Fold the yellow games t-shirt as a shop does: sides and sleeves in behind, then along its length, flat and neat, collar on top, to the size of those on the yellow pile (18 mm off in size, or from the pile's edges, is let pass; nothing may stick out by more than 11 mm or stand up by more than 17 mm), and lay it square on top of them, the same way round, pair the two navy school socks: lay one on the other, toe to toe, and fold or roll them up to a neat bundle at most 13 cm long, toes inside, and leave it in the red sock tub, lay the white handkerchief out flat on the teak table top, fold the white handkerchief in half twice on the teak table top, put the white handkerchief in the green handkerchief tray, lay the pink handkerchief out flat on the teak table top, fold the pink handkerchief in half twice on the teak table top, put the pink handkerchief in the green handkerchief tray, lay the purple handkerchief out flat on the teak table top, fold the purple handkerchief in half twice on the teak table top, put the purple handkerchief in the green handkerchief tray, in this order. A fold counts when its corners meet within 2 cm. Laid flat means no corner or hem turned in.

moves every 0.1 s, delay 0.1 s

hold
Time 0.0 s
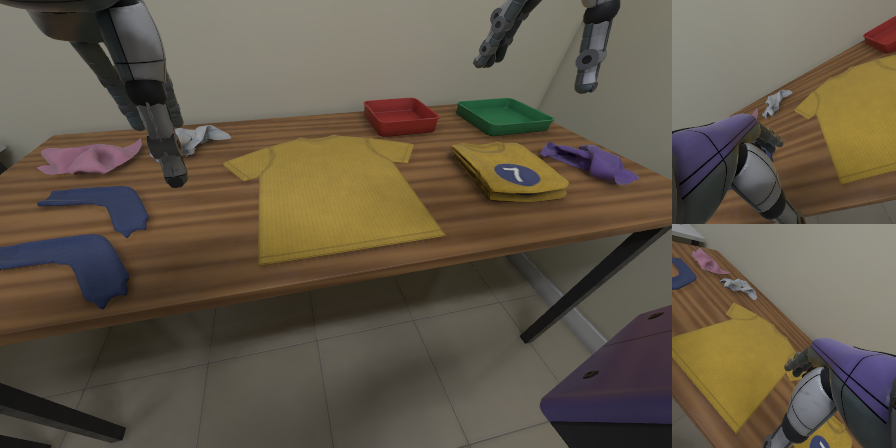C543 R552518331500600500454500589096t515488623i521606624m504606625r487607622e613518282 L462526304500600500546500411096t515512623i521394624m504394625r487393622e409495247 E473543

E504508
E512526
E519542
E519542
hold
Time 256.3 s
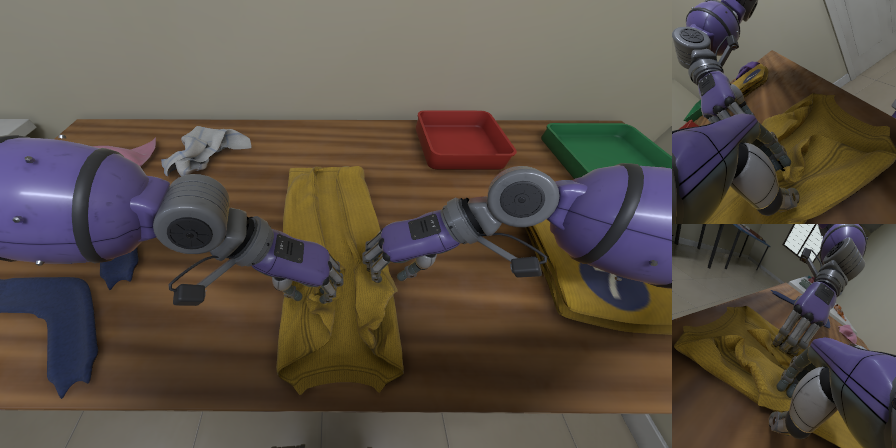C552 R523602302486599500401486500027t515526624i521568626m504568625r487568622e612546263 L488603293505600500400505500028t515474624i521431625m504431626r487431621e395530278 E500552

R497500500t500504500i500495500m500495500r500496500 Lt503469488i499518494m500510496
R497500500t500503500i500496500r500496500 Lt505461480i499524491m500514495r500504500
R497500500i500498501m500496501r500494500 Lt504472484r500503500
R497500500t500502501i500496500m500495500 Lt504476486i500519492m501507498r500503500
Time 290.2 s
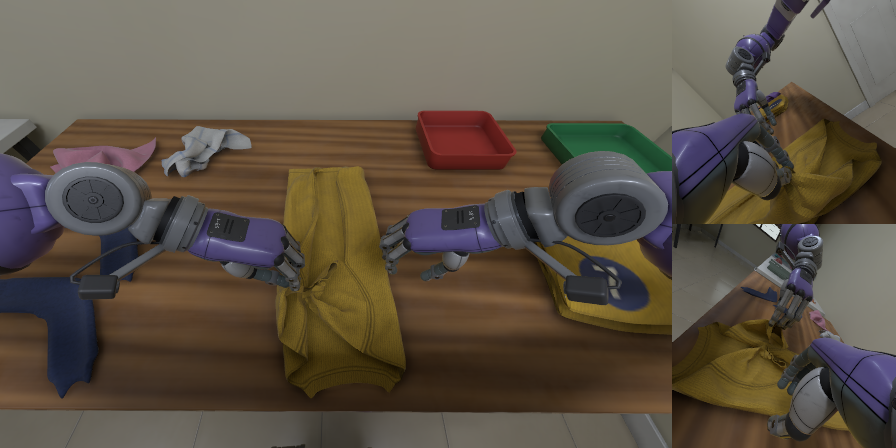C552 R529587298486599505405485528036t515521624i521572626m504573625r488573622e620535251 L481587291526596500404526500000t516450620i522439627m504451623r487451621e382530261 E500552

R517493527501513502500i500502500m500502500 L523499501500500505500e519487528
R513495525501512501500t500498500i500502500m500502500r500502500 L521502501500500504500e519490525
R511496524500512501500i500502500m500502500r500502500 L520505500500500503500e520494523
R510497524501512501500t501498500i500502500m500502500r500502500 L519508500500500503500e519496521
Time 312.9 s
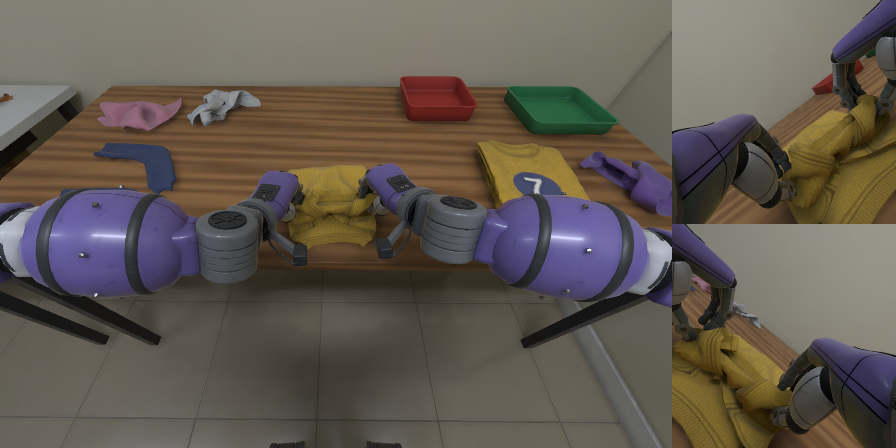C552 R516597341484589543469454583018t515529625i522562625m504563625r487563622e602556272 L478597337508589544485545412014t515468624i521440625m504438625r487439622e398547278 E500552

R500499501493501497500t500496500i499507500m500507500r500507500 L500499502493500501500t500506500i500492500m500494500r500493500
R500498502493500497500t501500500i500503500m500502500r500503500 L499499502492500501500t501502500i500497500m500498500r500497500
R499498502493500497500t500494500i500507500m500507500r500507500 L499498502492500501500t500507500i500492500m500493500r500493500
R499498502492500497500t500499500i500502500m500502500r500502500 L500498502492500501500t500502500i500498500m500498500r500498500
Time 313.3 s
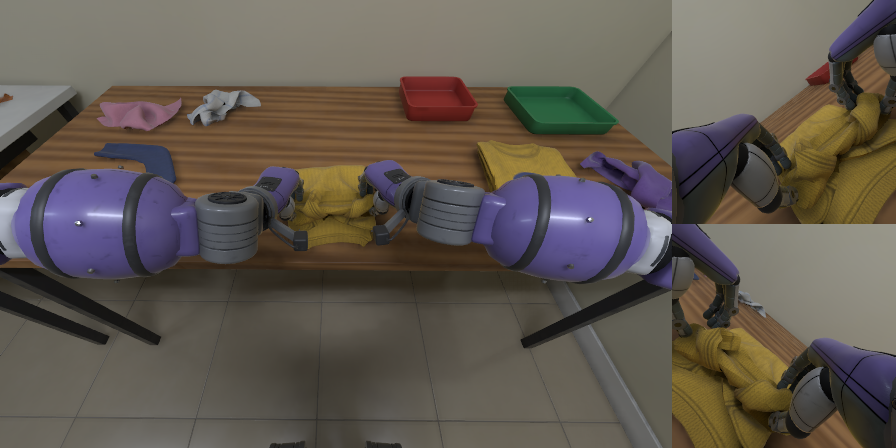C552 R516597341488593534468464588028t515525624i521568625m504568625r487569622e600552275 L478597337506593535484535408024t515473624i521434625m504434625r487433622e399543280 E500552

R500498502492500498500t500493500i500506500m500506500r500506500e494488510 L501498503492500502500t500507500i500493500m500493500r500493500
R499497503493500498500t500498500i500502500m500502500r500502500 L500498503493500502500t500502500i500498500m500498500r500498500
R499498503493500497500t500493500i500507500m500507500r500507500 L500497503493500501500t500507500i500493500m500493500r500493500
R499498503493500497500t500498500i500502500m500502500r500501500 L500497503492500501500t500502500i500498500m500498500r500498500
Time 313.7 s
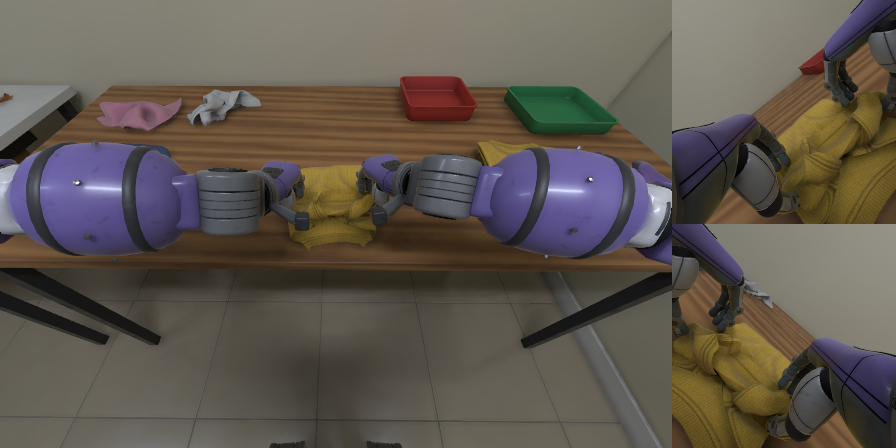C552 R516596341492597523467476591038t515520624i521573625m504573625r487574622e598548279 L478596338504597524483524404036t515478624i521428625m504428625r487427622e400539282 E500552

R499497503492500497500t500493500i500506500m500506500r500506500 L501497504492500501500t500507500i500494500m500493500r500493500
R499497503492500497500t500498500i500501500m500501500r500502500 L501498504492500502500t500502500i500499500m500498500r500498500e505489506
R499497503493500497500t500493500i500506500m500506500r500507500 L500498504492500502500t500507500i500494500m500493500r500493500e505487506
R498497503493500498500t500499500i500502500m500502500r500502500 L500497504492500501500t500502500i500498500m500499500r500499500
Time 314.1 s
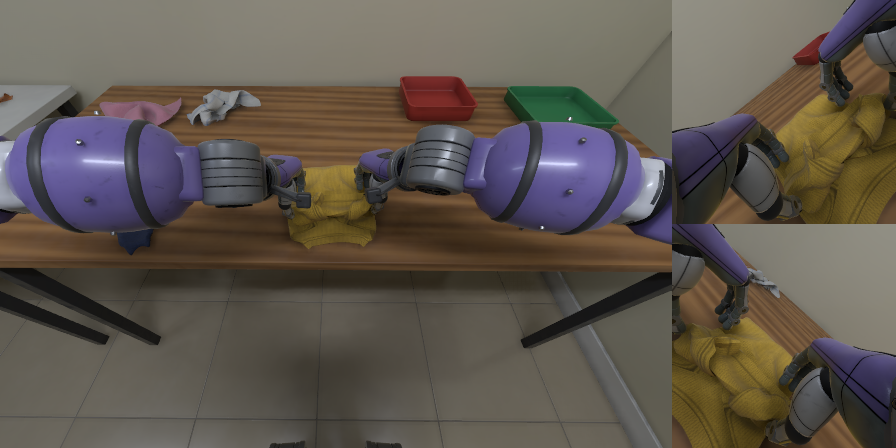C552 R516595342496599512466487593049t515515625i521578625m504579625r487579622e595544283 L478595339502599513483513402046t515484624i521423625m504422625r487422622e402535284 E500552

R498497503493500498500t500494500i500507500m500507500r500506500 L501497503492500501500t501507500i500493500m500494500r500494500
R498498503493500497500t500494500i500506500m500506500r500506500 L501497504493500501500t501507500i500493500m500493500r500493500
R499498502496500498500 L501498503496500501500
L500499501t500504500
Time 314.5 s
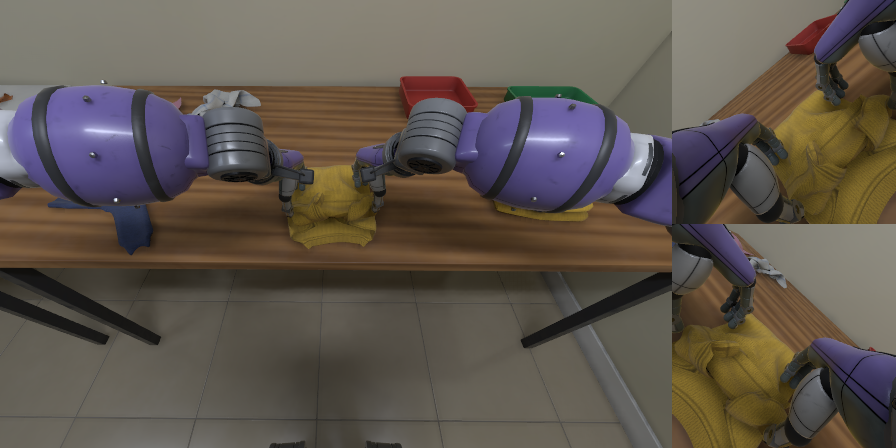C552 R515594343500600501465498594060t514509625i521585625m503585625r487585622e592541286 L478594340501600501483501401059t515490624i521416625m504416625r487416622e405532286 E500552

Ri500501500
Li500499500
hold
hold
R501502501497501499500 L500502501497500500500
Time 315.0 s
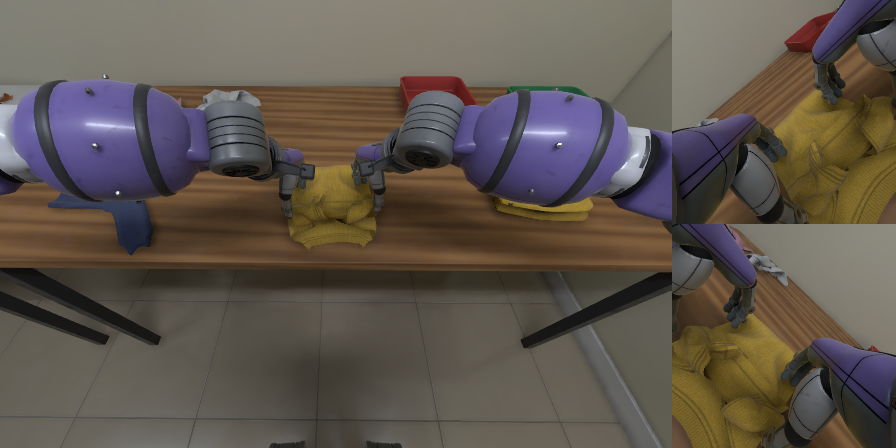C552 R515594343500600500466500594065t514506625i521587625m503587625r487588622e591541286 L478594340500600500483500401066t515494624i521413625m504413625r487412622e405531286 E500552

R502505502494502498500 L500504502494499501500
R502506502492502498500 L501505502492499501500
R503506502491503498500 L501505502491499501500
R502505502490504497500e489494508 L501504502490499502500
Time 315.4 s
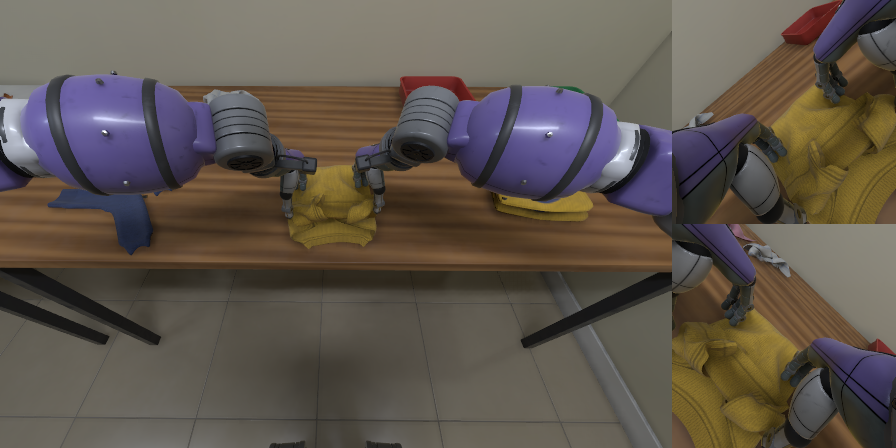C552 R516595343502600493468507594066t514506625i521587625m503587625r487588622e589541288 L479595340499600493484493402066t515494624i521413625m504413625r487412622e407531288 E500552

R501505502490503496500 L500504503489498502500
R501504502490503497500 L500503503490498502500
R501504501491503497500 L500503502491499502500
R500502499492501497500 L500502499492500501500
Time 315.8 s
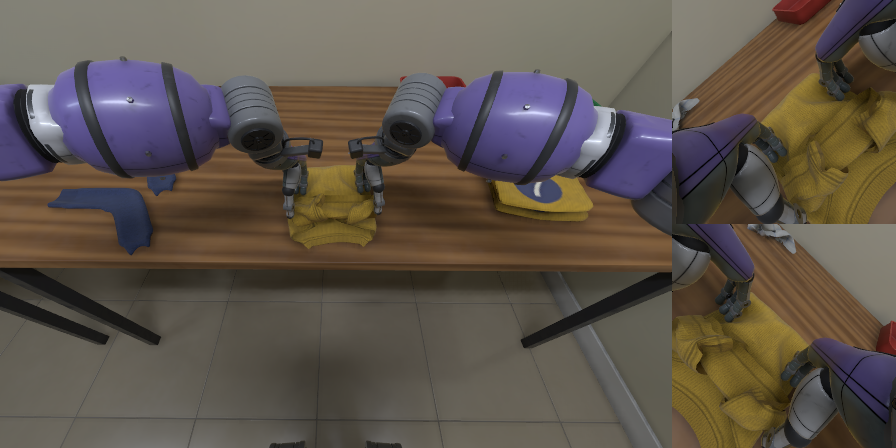C552 R517597344506597478473523594066t514506625i521587625m503587625r487588622e585539291 L479597341497597478487477404066t515494624i521413625m504413625r487412622e412531291 E500552

R499501497493500498500 L500501497493500501500
R499500495494500499500 L500500495494500501500
R500500495495500499500 L501500495495500501500
R500500497 L501500496
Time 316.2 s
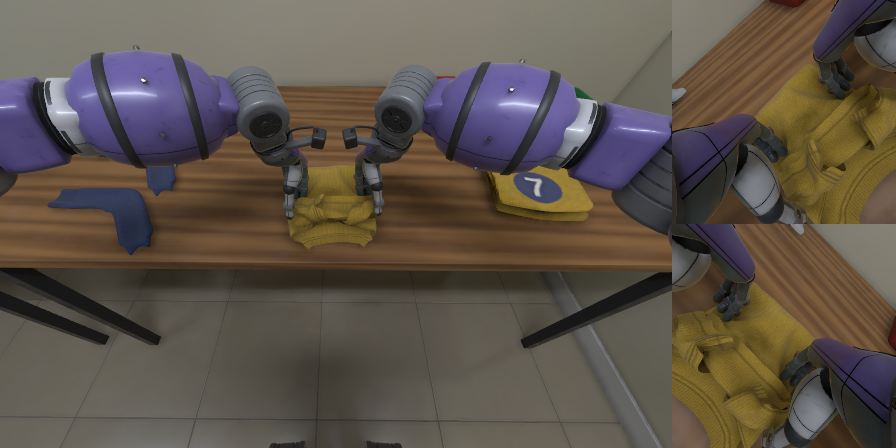C552 R516598342508594468475533591066t514506625i521587625m503587625r487588622e581539293 L479597339496594467487467406066t515494624i521413625m504413625r487412622e414531292 E500552

L500500499499500500500
hold
L500500500
hold
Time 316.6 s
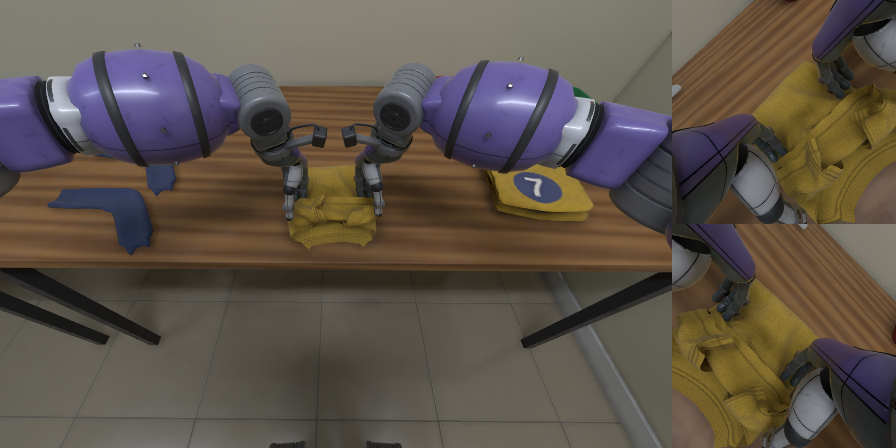C552 R516598341509593465475536590066t514506625i521587625m503587625r487588622e581539293 L479597338495593465487464407066t515494624i521413625m504413625r487412622e415531292 E500552

Ri500499500m501499500r500499500 Lt500499500i500502500m500501500r501501500
R499500498498500499500t501503500i500498500r500495500 L500500499498500500500t500496500i500503500r501506500
R499499497497499499500t501500500i500499500r500498500 L501500498496500500500t500499500i500501500r500502500
R499499497496499498500t500502500i500499500m500499500r500497500 L502500498496501501500t500498500i500502500m500501500r500503500e504496502
R500500496495499498500t501516499i500491500m500495499r500496500 L502499498496501501500t500486499i500509500m500505499r500504500
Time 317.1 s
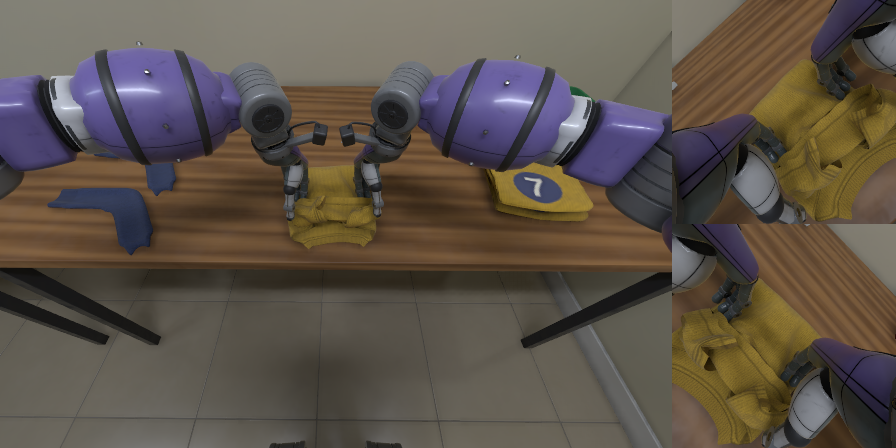C552 R516598340510592463475538589064t515508625i521586625m504586625r487585622e580539294 L479597338495592461487461409063t515492624i521415625m504413625r488416622e415531293 E500552

R499500496495499499500t500502500i500497500m500497500r500497500 L501499498495500501500t500497500i500504500m500503500r500502500
R499499496496499499500t500504500i500497500m500498500r500496500 L501499498495500501500t500492500i500505500m500504500r500504500
R499499496496499498500t500512498i500491499m500493499r500494500 L501499498495501501500t500502500i500501500m500500501
R499499496495499498500t500502500i500496500m500497500r500498500 L501499498495501501500t500499500i500501500
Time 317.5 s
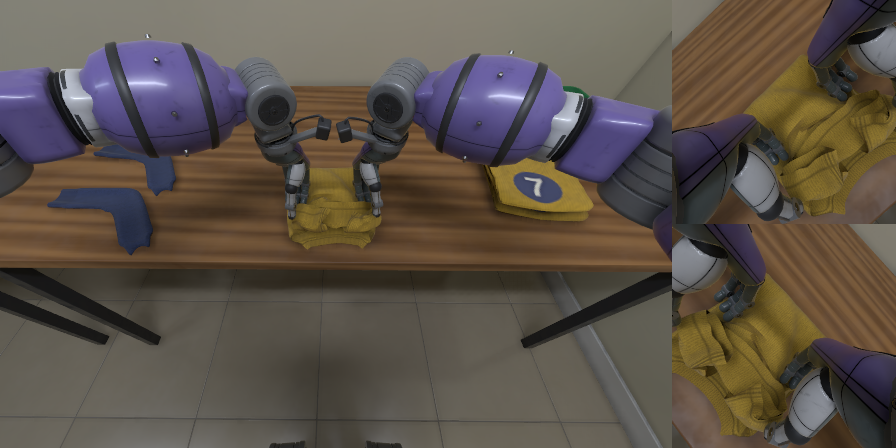C552 R516597339513589457475545586053t515514625i521582625m504583625r487580622e578538294 L480597337493589455487455412050t515484624i521421625m504418625r488419622e417530294 E500552

R499500496495499499500i500499500r500498500 L501500497496501500500t501488498i500507499m500504499r500505500
R499500496496500499500t500497501i500500501m500500501r500498500 L502500497496500500500t500498500i500503500m500504499r500503500
R499499494496500499500i500499500m499500500r500496500 L502499496496500501500t500499500i500503500m500505499r500503500
R498498494496500499500t501511498i500493499m500497499r500496500 L502498496496500501500t499503501i500501501m500504501r500502500
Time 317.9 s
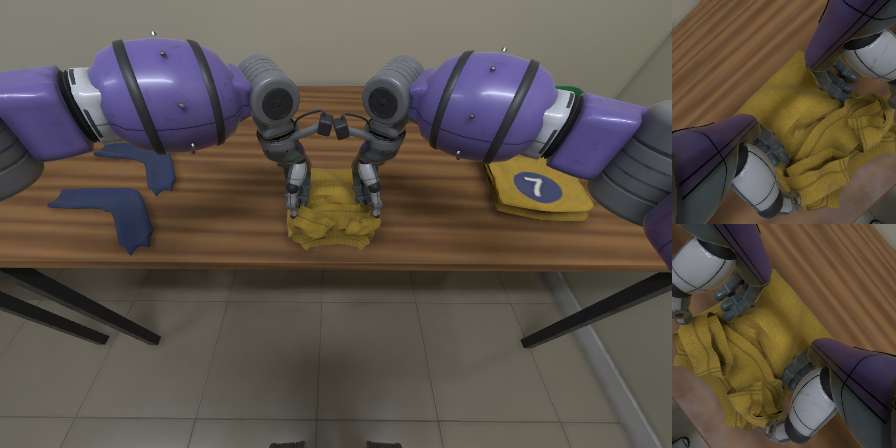C552 R516597336515586451475551582046t515518625i521577626m504579625r487577622e576538295 L480596335493586450486449415041t516479624i521425625m504421625r488424622e419530295 E500552

R498498494497500498500t500503500i500496500m500497500 L503499496496500502500t500499500i500503500m500504500r500503500
R498499495497500497500t499502500i500496500m500495500r500497500 L503499497496500502500t500497500i500503500m500504500r500503500
R497499496496500496500t499499501i500497501r500497500 L503500498495500503500t500496500i500503500m500505500r500504500
R497500498496500496500t500502500i500496500m500495500r500497500 L502500499495499503500t500496500i500503500r500504500
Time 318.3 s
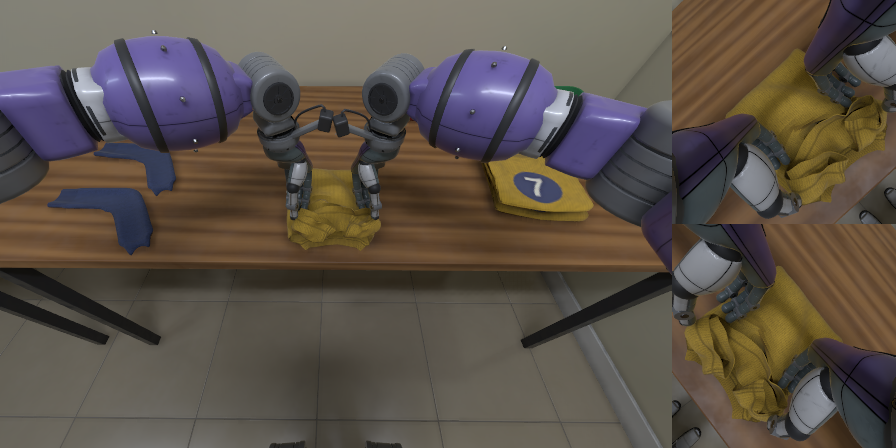C552 R515596334514583446474555579036t515522624i521572625m504575625r487573622e575538295 L481595334494583445485445418037t515479624i521428625m504426625r488427622e420531295 E500552

Rt500503500i500496500m500496500r500497500 L502500500497499504500t500496500i500504500m500504500r500504500
R498500500499500496500t500504500i500496500m500496501r500496500 L502500501t500495499m500501499r500505500
Rt500504500i500496500m500496500r500496500 Lt500501500i501500500m500501500r500502500
R498501501t500504500i500496500m500495500r500496500 L502501500t500497500i500504500m500504500r500503500
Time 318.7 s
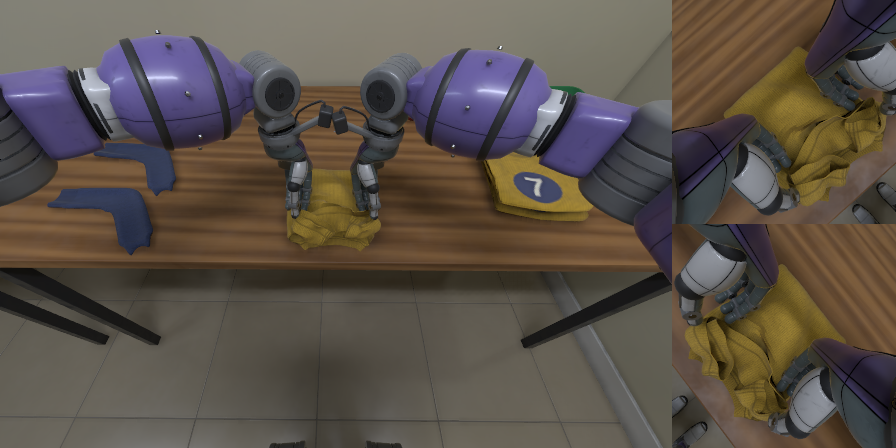C552 R515596334514581444474558577028t515526624i521568626m504570626r487568622e574538296 L481595334495581442486442420028t515474624i521432625m504430625r488433622e421531295 E500552

R498501502t500504500i500496500m500494500r500496500 L501501501i500505500r500503500
Rt500505499i500496499m500499500r500495500 L502501501m500504500r500504500
R498500501t501517495i500489497m500496498r500494500 L502501501t500497500i500505500m500504500r500504500
R497501501t503532486i499480493m500491496 L502501501t499497500i500504500m500504500r500504500
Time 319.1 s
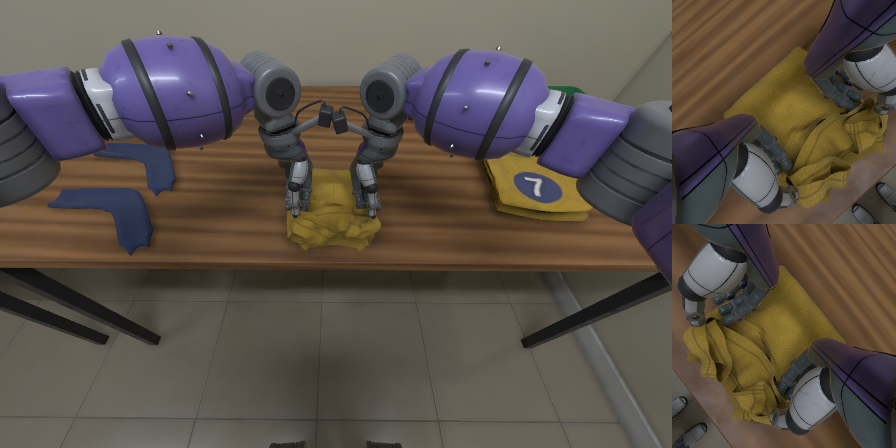C552 R515596334514582444474558577017t515531624i521562625m504565625r487563622e574539296 L481596334495581442486442420021t516472624i521436625m504434625r488436622e422531296 E500552

Rt505538479i499477490m501487495 L502501501t499497500i500505500m500504500r500506500
R498501502t505529483r500498500 L502501502t500497500i500505500m500504500r500506500
Rt505526485i500480491m500492498r500497500 L502501501500501505500t500496500i500505500m500504500r500506500
R498500502t506526484i501479490m500491497r500497500 L502502501i500505500m500504500r500506500
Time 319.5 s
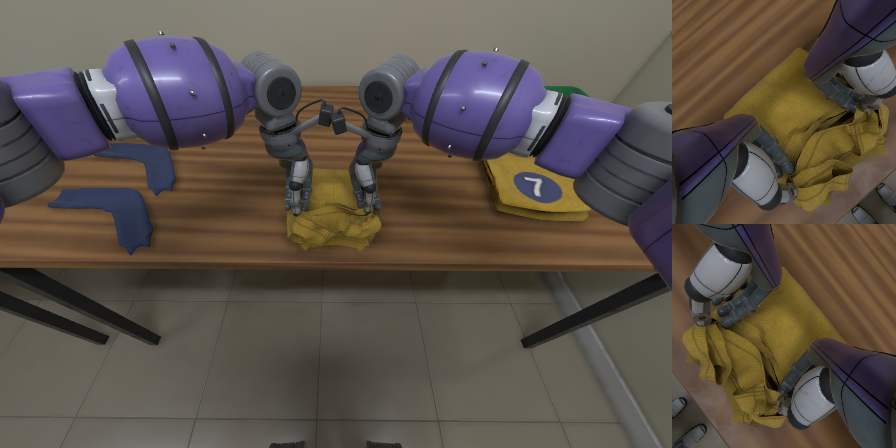C552 R514597335514582444474558578000t515547619i519556623m504559623r487559622e573539296 L481596335495581441486441420012t515468624i521442626m504439625r488443622e422532296 E500552

Rt506527484i501478490m500490497r500497500 Lt500496500i500505500m500504500r500506499
R499500501t506527483i500476489m501491496r500497500 L501501500t500496500i500506500m500504500r500506499
Rt505528483m501492497r500497500 L501500499t500496500i500506499m500505500r500506500
Ri498475489m501491497r500497500 Lt500496500i500506498m500505500
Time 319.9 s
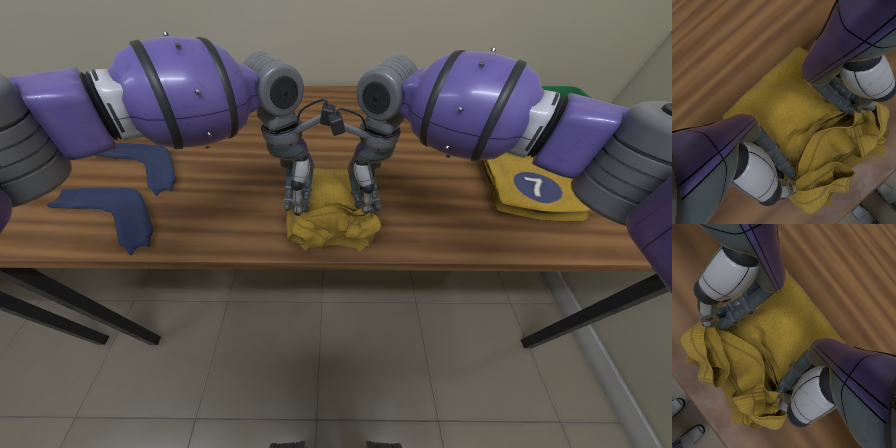C552 R514597335515582445474557578000t516549619i521556624m504555623r487555622e573539296 L481596335494580440486440421002t515463624i521448626m504444625r488450621e423532296 E500552

Ri498475488 Lt500496500i500504499m500505500r500502500
Rt505528482m500491496r500498500 Lt500495500m500505500
Rt505529481i497474487m500491495r500498500 Lt500494500m500505500
Lt500494500
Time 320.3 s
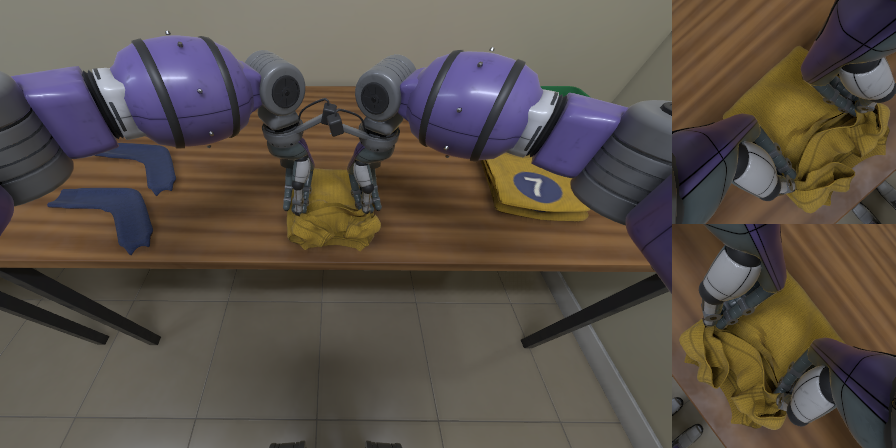C552 R514597335516582445474557578000t516549620i521555625m504553623r487552622e572539296 L481596335493580440487440421000t515461625i522451625m504451625r488453622e424532296 E500552

Rt505529481 Lt500493499
Rm502492496 Lt501487495i499507497m500504498
Rt505530481r500499500 Lt504471486i497517492m501509495
Lt506458474i496526486m501513492
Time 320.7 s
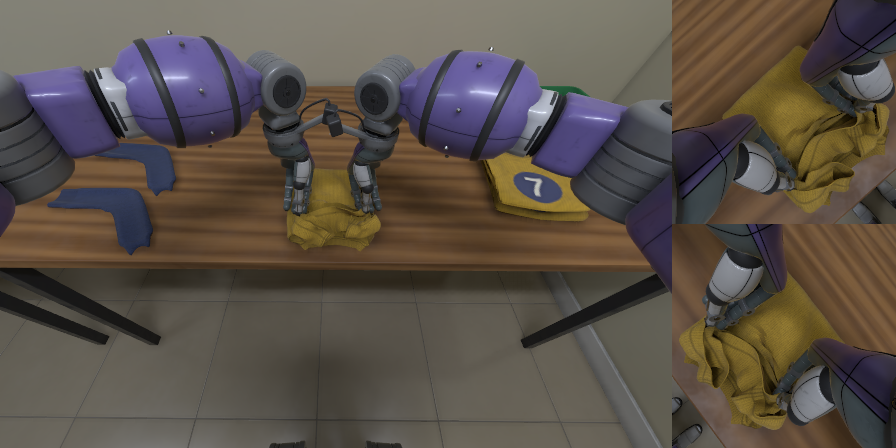C552 R514597335516582446475557578000t516549620i522555625m504552623r487551622e572539297 L481596335493580440487440421000t514458625i522450625m504452626r488453622e424532297 E500552

Ri497473486 Lt507457472i495527485m501514491
hold
Rm500490495 Lt508462474i495526485
Lt508462474
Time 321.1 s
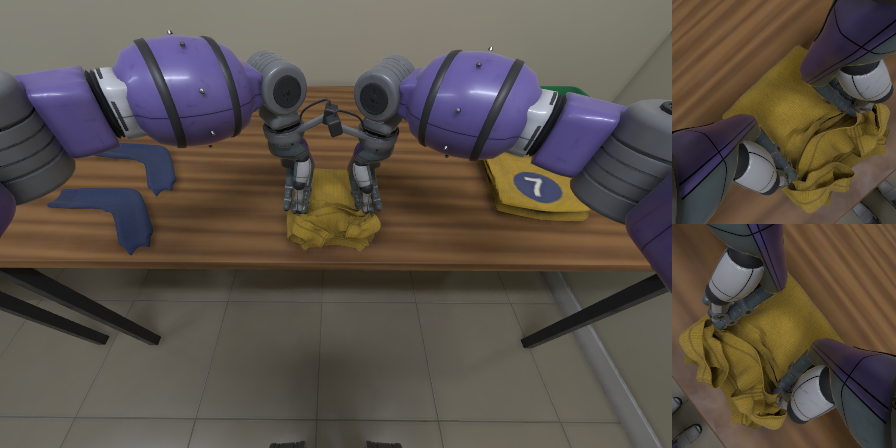C552 R514597335516582446475557578000t516550620i522556626m504553623r487550622e572539297 L481596335493580440487439421000t513452623i522452625m504452625r488453622e424532297 E500552

Ri497472486 Lt508462475
Rm502491496r500499500
Rt505530480
hold
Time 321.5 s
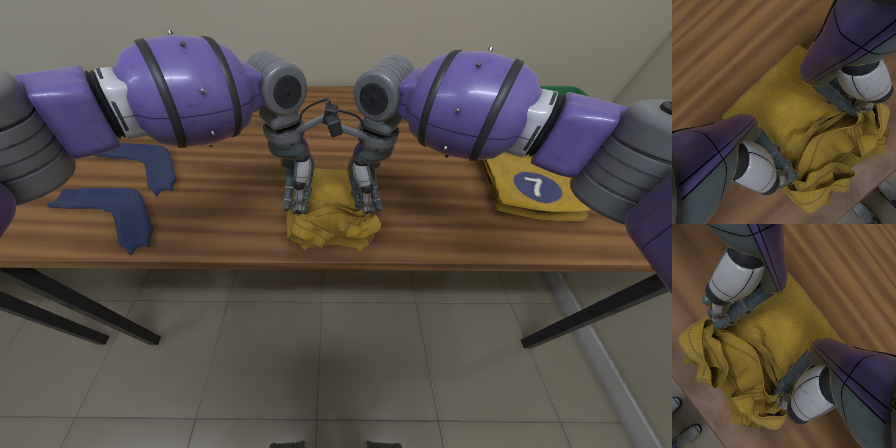C552 R514597335517582446475557578000t516549620i522556626m504552623r487549622e572539297 L481596335493580440487439421000t513452623i522452625m504452625r488453622e424532297 E500552

hold
Rt505531480
hold
hold
Ri497471485
hold
hold
Ri497471485
Rm500490494
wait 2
Rm502491495
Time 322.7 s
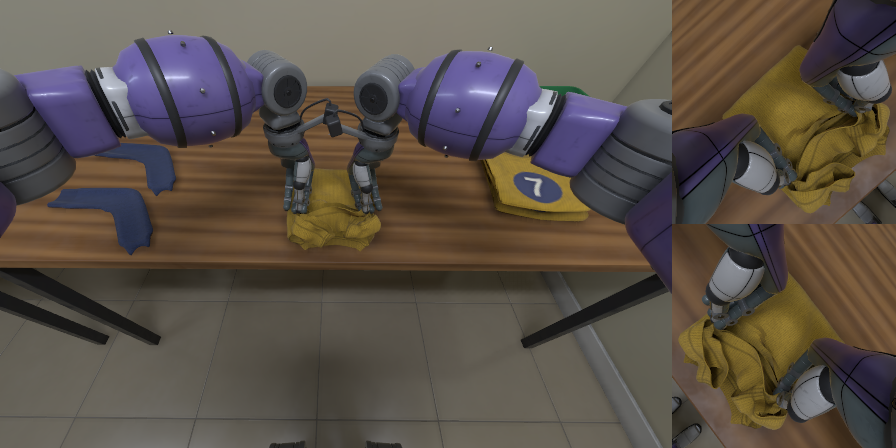C552 R514597335517582446475557578000t516550620i522556626m503552623r487549622e572539297 L481596335493580440487439421000t513452623i522452625m504452625r488453622e425532297 E500552

hold
hold
hold
hold
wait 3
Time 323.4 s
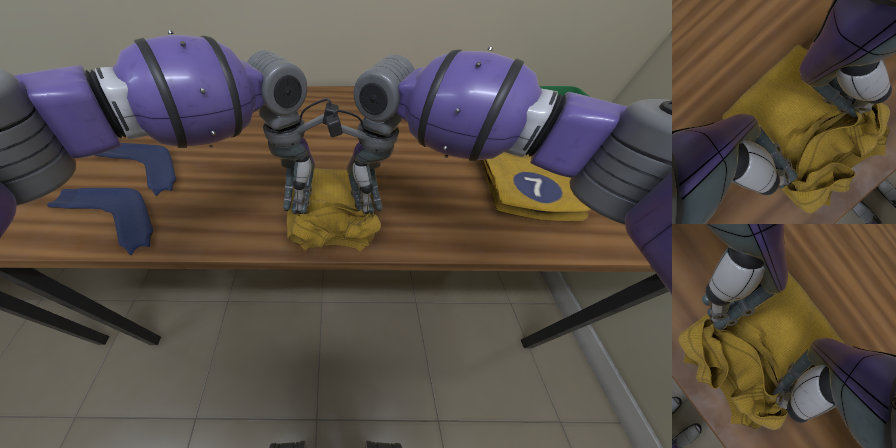C552 R514597335517582446475557578000t516550620i522556626m504551623r487549622e572539297 L481596335493580440487439421000t513452623i522453625m504452625r488453622e425532297 E500552

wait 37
R500498499498501498500t505529480i497472486 L500499498504501502500m501514492
R501497498499501499500t503521488i498477490m500495497r500502500 L500498496505501502500t506471483i496518490m501510494r500499500
R501496498500501499500t500499499i499494496m500504500r500508500 L500498495506502502500t503493496i498503497m500498498r500493500
R501496498500501499500t499488504i500499499m500505502e501494500 L500499496506502501500t502504501i499498500m500497499r500495500
R501497498500501499500t500480504i501506499m501512502r501509499 L500499496507502501500t502511502i500492501m500492500r500491500
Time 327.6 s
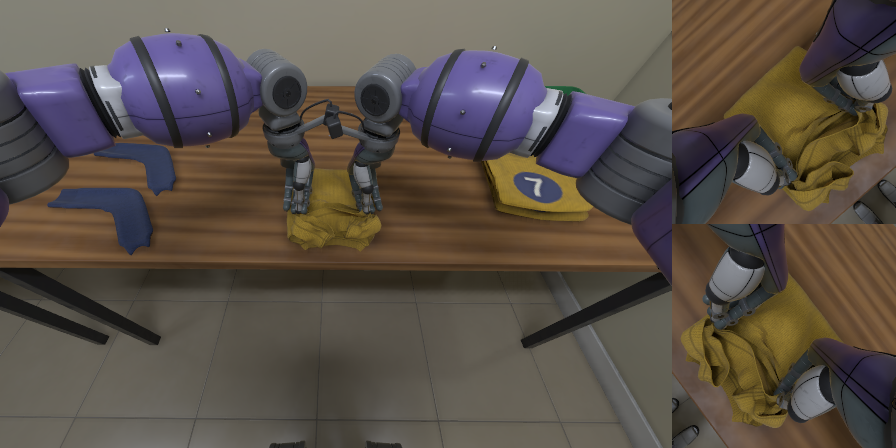C552 R514596334517584448475555580000t515550620i521557626m504552623r487551622e574538296 L481595334492581442487441420000t513452623i522451625m503451625r488451621e423531296 E500552

R501497499499501500500t499482505i500502500m501507502r500504500 L499499496507502501500t502507502i500498500m500497501r500497500
R501497499499501500500t500485502i499508500m500509501r500508500 L500500495506503501500t501511502i500493500m500492501r500493500
R502497499499502500500t500497500i499502500m500502500r500504500 L500500495507503501500t500503500i499498500m501498500r500498500
R502497499498502501500t500495500i500506500m500506500r500508500 L499500495507502501500t500507500i499493500m501493500r500493500
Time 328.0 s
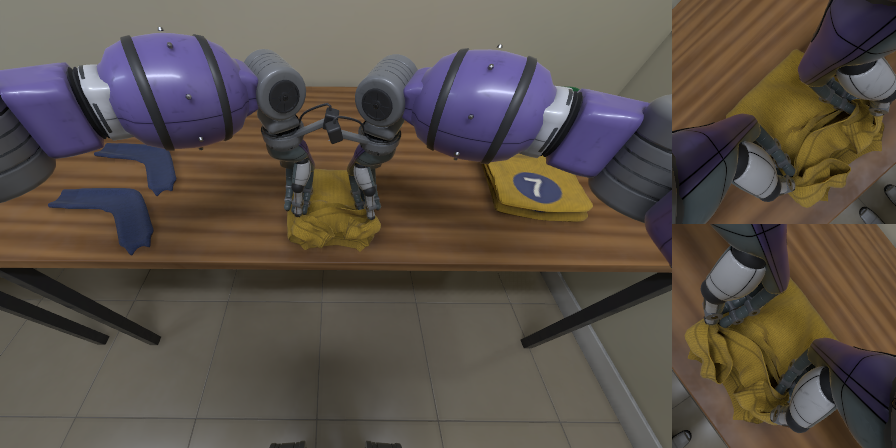C552 R514596333518586452474551582017t515530625i521561626m504562626r487560622e576537296 L482595333492583445486445418002t515462625i522445625m503445626r488444621e421530295 E500552

R502496498498502501500t500501500i500501500m500500499r500502500 L499500495507502501500t500501500i500499500m500499500r500499500
R502496499498502501500t500495500i500506500m500506500r500506500 L498500495508503501500t500506500i500494500m500494500r500494500
R502497499498501501500t500499500i500501500m500501500r500501500 L498501495508503500500t500502500i500498500m500498500r500499500
R502497499t500494499i500507500m500506500r500507500 L499501495508503500500t500507500i500493500m500493500r500493500
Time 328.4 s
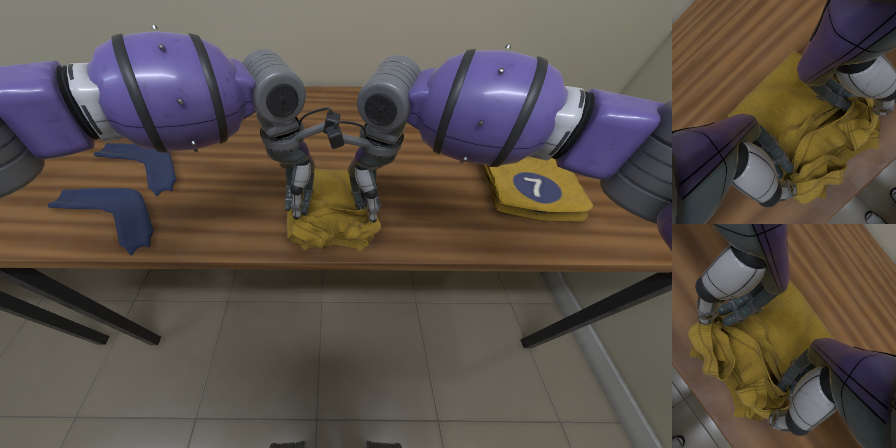C552 R515595332518588456474548584024t515527625i521566626m504566625r487567622e578536295 L481594332490585449486448416012t515467625i521440626m504440625r488439621e419529295 E500552

R502497498497502502500t500499500i500501500m500501500r500501500 L499501495508503500500t500502500i500499500m500499500r500499500
R502497498497502502500t500494500i500506500m500506500r500506500 L499501494508503500500t500506500i500494500m500494500r500494500
R502497498497502502500t500498500i500501500m500502500r500501500 L498502494509503500500t500502500i500499500m500499500r500499500e489495495
R502498499499502503500t500493500i500507500m500507500r500507500 L498503495511503500500t500507500i500493500m500493500r500493500
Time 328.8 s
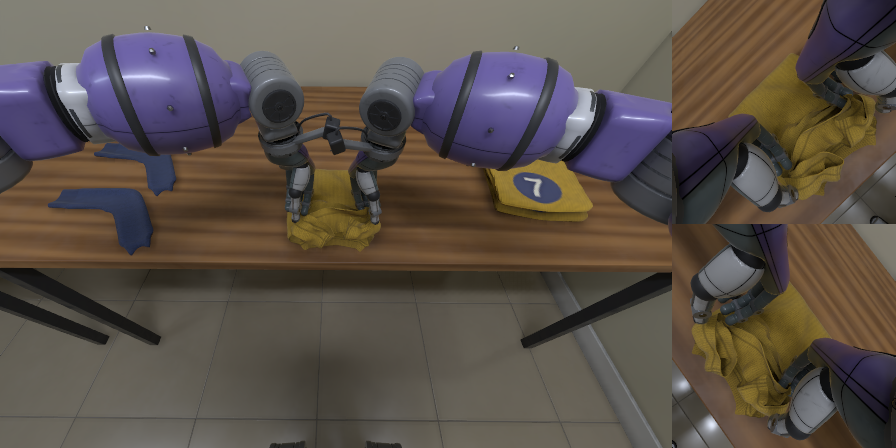C552 R515595331519590460473544585033t515523625i521571626m504571625r487571622e580536294 L481594330490587452485451414022t515472625i521435626m504435625r488434622e417529294 E500552

R502499499501502504500t500499500i500501500m500501500r500501500 L498503495512503499500t500501500i500499500m500499500r500499500
R502499499502503504500t500494500i500506500m500506500r500506500 L498504496513503499500t501506500i500494500m500494500r500494500
R502501498502502504500t500499500i500501500m500501500r500501500 L499504496514502499500t501501500i500499500m500499500r500499500
R501502498504501504500t500493500i500507500m500506500r500507500 L500503496513502499500t500507500i500493500m500493500r500493500
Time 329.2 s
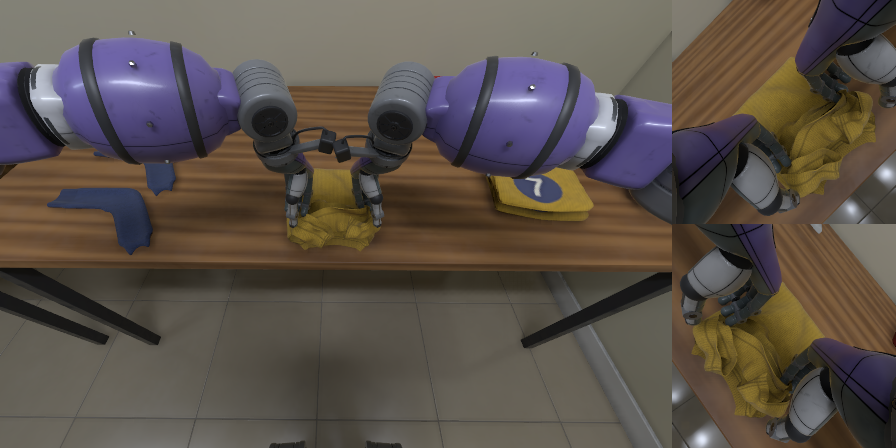C552 R515594330515593467472537589042t515518625i521575626m504576625r487576622e584536292 L481594329491592462483461410031t515476625i521430626m504430625r488430622e413528292 E500552

R501503497506500503500t500498500i500501500m500501500r500501500 L500502497511501498500t500502500i500499500m500499500r500499500
R500503496507500503500t500494500i500506500m500506500r500506500e510500494 L499503498510500498500t500506500i500494500m500494500r500494500
R500503496508500503500t500499500i500501500m500501500r500501500 L499503497509500498500t500501500i500499500m500499500r500499500
R500503497509500503500t500495500i500505500m500505500r500505500 L499503497509500498500t500507500i500493500m500494500r500493500
